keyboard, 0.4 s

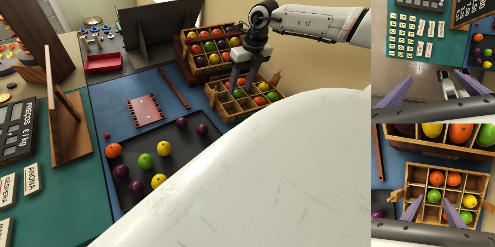R 209 443 518, 0 100 0, 94 0 33, 60. L -381 236 -23, 0 100 0, 74 0 67, 128. Base. Head -42 52. Camera 515, 0 79 62, 100 0 0

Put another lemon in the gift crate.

R> a23 r19 s72 k3 l1
